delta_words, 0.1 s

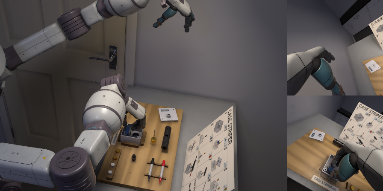R 5 1055 1100, -20 97 15, 96 22 -15, 22, tips 21 37 153, 33 79 155, 9 80 154. L 166 680 1332, -21 93 30, -97 -16 -21, 119, tips 21 14 152, 30 -130 154, 6 -130 154. Base. Camera 1157, 4 63 78, 100 -6 0

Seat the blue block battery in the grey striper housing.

R up 1 away 1 tipnear 5 tipright 7 open 1t500500500i500500500m500500500 L right 0t500500500 B500500500
